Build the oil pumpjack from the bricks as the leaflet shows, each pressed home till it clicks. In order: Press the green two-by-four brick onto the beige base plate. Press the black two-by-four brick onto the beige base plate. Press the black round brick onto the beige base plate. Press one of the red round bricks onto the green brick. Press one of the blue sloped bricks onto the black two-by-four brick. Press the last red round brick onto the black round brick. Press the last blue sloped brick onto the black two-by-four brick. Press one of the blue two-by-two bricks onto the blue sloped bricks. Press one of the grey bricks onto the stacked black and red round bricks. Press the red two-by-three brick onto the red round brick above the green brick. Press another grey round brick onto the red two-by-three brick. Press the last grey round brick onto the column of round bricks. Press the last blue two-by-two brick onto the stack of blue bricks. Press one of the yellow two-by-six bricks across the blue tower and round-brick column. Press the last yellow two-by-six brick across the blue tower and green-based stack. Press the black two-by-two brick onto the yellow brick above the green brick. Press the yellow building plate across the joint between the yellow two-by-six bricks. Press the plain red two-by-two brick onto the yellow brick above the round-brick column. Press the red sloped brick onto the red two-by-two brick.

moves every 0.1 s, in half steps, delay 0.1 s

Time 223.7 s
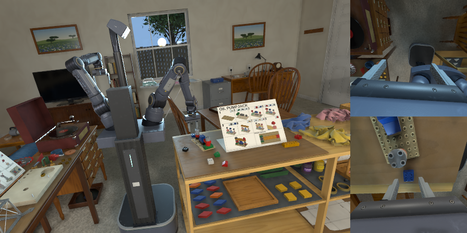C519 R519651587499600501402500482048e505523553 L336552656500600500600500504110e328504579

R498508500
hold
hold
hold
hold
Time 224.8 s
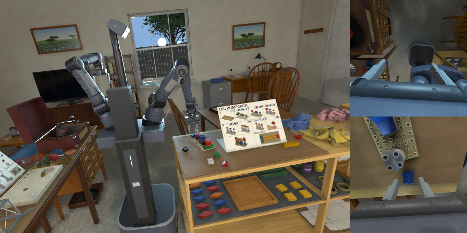C519 R519654587500600500401500485048e508525553 L336552656500600500600500504110e328504579

R498536502
R500536502
R500524500500500500460e520534483
R500514500500500500460e509528477
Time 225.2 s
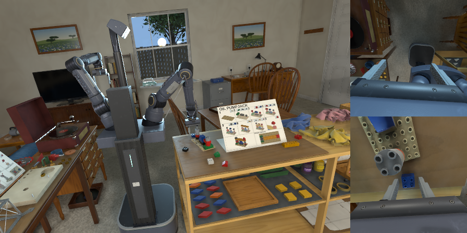C519 R519660588500600500401500485048e513531552 L336552656500600500600500504110e328504579

R500506500500500500460e503520480
Re499510490
hold
R498500500500500500467
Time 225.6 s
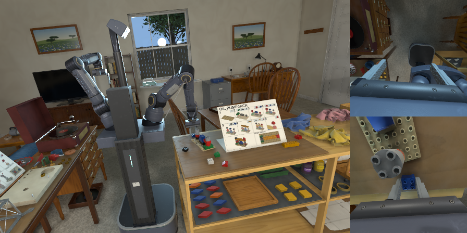C519 R519661588500600500401500485031e514535548 L336552656500600500600500504110e328504579

hold
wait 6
R500486500
R500468500
R504444501
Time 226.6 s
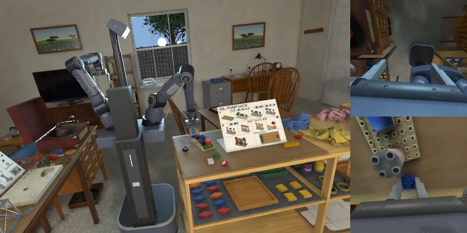C519 R519660588499600500401499485030e513534548 L336552656500600500600500504110e328504579

R510424503
R514412498500494500500
R516408484500490500500e407446484
R516420458502486500500e403472453
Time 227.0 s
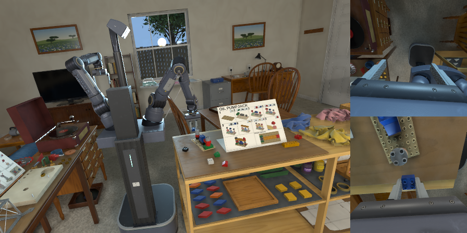C519 R520646588500600500401500484030e501520552 L336553656500600500600500504110e328504579

R515438431502484500500e408498433
R519464414500484500500e424516431
R523482406500484500500e442528436
R526500409500486500500e465534445
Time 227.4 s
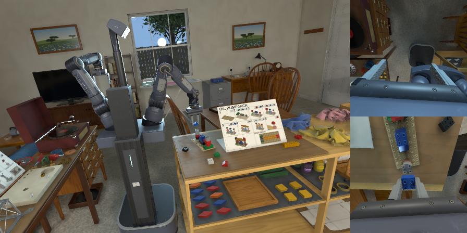C519 R524632575499600500404500473030e482518540 L336553656500600500600500504110e328504579

R527512417498490500500e484534455
R527522433498494500500
R523524451
R516520470
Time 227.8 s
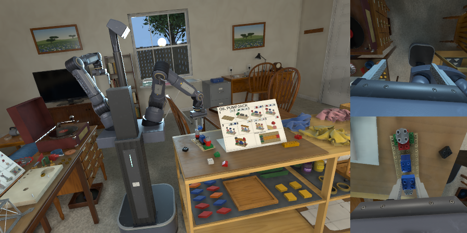C519 R530634558499600501406500465030e477525530 L336552656500600500600500504110e328504579

R508512487
R503506496
R500502498
R500500500
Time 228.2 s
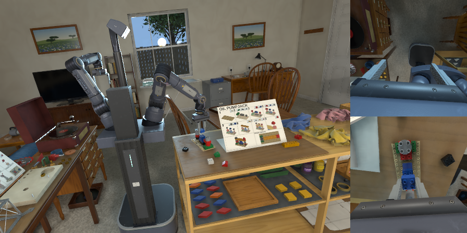C519 R532638554499600500406500465030e478528528 L336552656500600500600500504110e328504579

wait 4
R500498502
hold
hold
hold
R500518500
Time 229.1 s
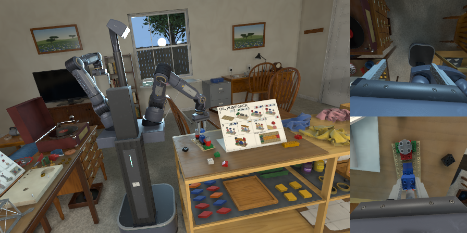C519 R532638554499600500406500465030e479528528 L336552656500600500600500504110e328504579

R500534500
R500530500
R500518500
R500512500
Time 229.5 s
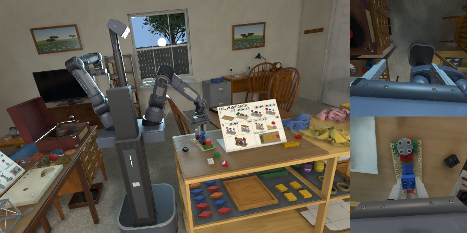C519 R532643554499600500406500465030e482531527 L336552656500600500600500504110e328504579

R500508502
R498508500
R498512500
R498518500
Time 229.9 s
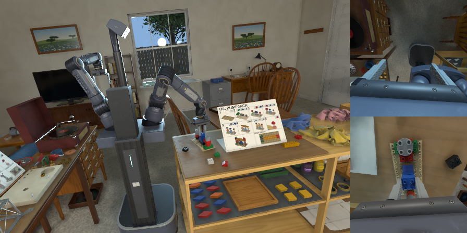C519 R532645554500600500406500465030e483531527 L336552656500600500600500504110e328504579

R498520502
R498518502
hold
hold
R498510502500500500518e501510494
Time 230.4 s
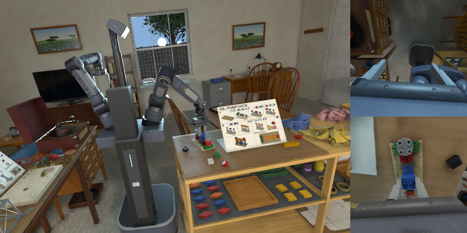C519 R532645554500600500406500465030e484532527 L335553656500600500600500504110e328504579

R498502502
R500500502
hold
hold
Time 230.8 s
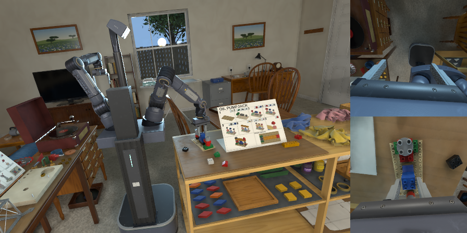C519 R532645554500600500406500465046e483532526 L336552656500600500600500504110e328504579

hold
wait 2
R498486500
R497468504
R494446517
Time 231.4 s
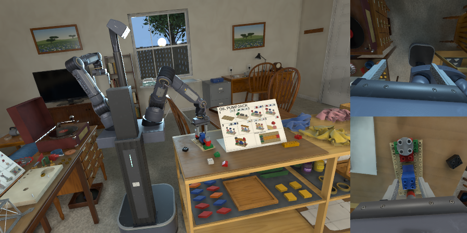C519 R532644554500600500406500465048e483532527 L336552656500600500600500504110e328504579

R489432535498496500500
R485428550494490497500e474450541
R483432564490484497540e480450548
R488438573487480494540e491454553
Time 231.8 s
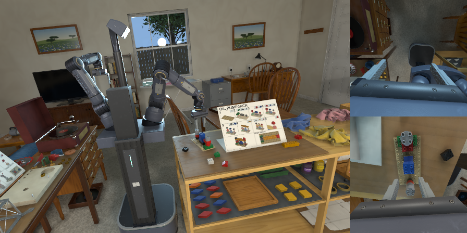C519 R530631561501600498407500462048e477522533 L336552656500600500600500504110e328504579

R493444580487478494540e499460552
R502452579487476492540e508468549
R509456582487476492540e517474551
R521464582487476492540e533476557
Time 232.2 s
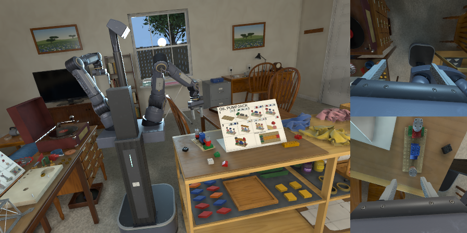C519 R529619577507599489415500448065e476514544 L336553656500600500600500504110e328504579

R536474579487474490528e541476568
R553486574487474488500e545476589
R562496565489476489500
R556504546493482491500
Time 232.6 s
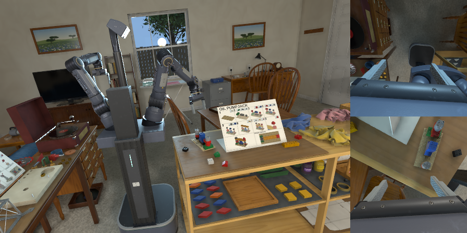C519 R536613594517597481426500433108e484508560 L336553656500600500600500504110e328504579

R543508526495488493500
R538510515497490496500
R536504515497490494500
R544508516497490494500e483496643
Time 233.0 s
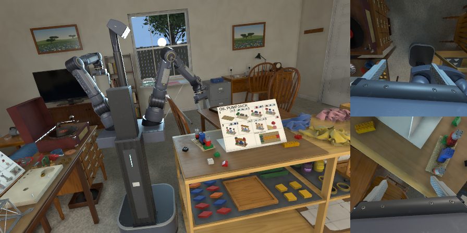C519 R547615601523595478433499426108e488505580 L336552656500600500600500504110e328504579

R562520516495486493500e501514663
R583534513493486493500
R593538510497490494500
R594540504
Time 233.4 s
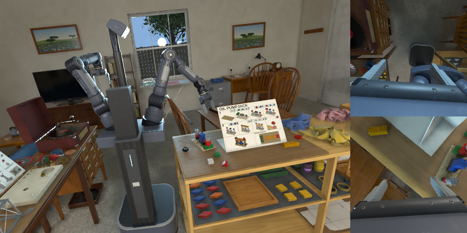C519 R559619605530592477440499420108e489508610 L336553657500600500600500504110e328504579

R595542498
R598544495
R596542493
R594542490
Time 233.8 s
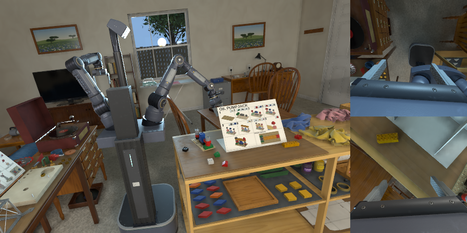C519 R580629605531592477441499419108e505521620 L336553657500600500600500504110e328504579

R595542486
R593542482
R593540480
R589540480
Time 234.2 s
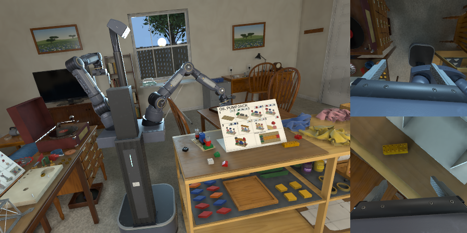C519 R601639602531592477441500419108e521537620 L336553657500600500600500504110e328504579

R587538479
R579536480
R565528482
R548520486
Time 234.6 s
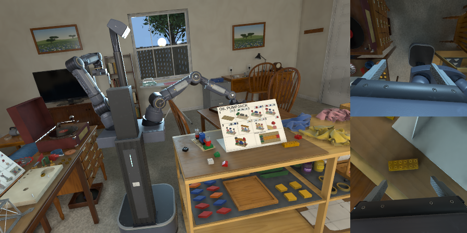C519 R619649598531592477441500419108e533556615 L336552656500600500600500504110e328504579

R529512492
R513506496
R504502499
hold
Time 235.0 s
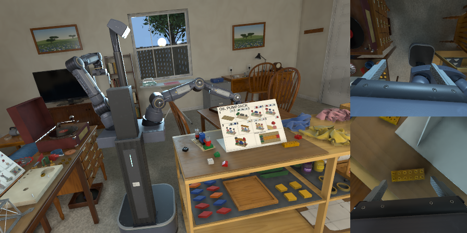C519 R626653596531592477441500419108e537566611 L336552656500600500600500504110e328504579

hold
R498496498
hold
R498496498
R499496496
hold
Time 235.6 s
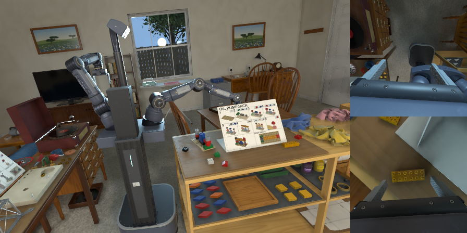C519 R627653596532592477442500419108e537566611 L336553656500600500600500504110e328504579

R498496498
hold
hold
R507518495
